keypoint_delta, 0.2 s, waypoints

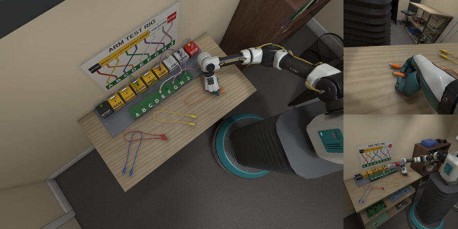R 288 1100 375, 43 90 3, 6 0 -100, 2, tips 19 34 106, 18 60 107, 7 43 74, -10 40 66, -21 39 59. Base. Camera 1096, 1 98 19, 100 -1 0

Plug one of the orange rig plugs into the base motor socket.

R501507501502499497501499506t500505498i501495498m500500498r500500498l500500498 B500500500
